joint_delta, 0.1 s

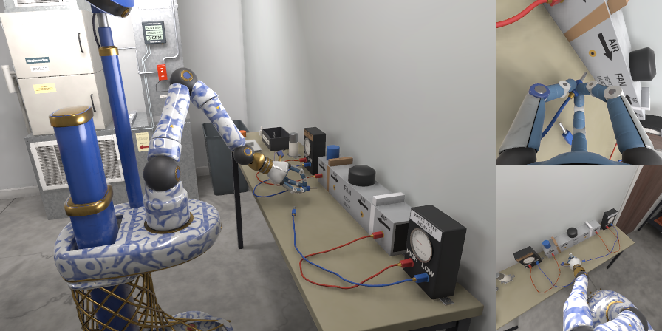R joints -73 40 -60 140 1 -32 101, 547 72 66, 84 -10 -54, 17 -89 42, 6, tips 0 -14 146, 3 2 141, -13 7 146. Torso joints 462. Base. Camera 165 -1058 610, 15 92 -36, 98 -18 -5

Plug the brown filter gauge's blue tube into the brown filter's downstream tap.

R578476536517405425490494t499516491i495497497m516482487 B500500500
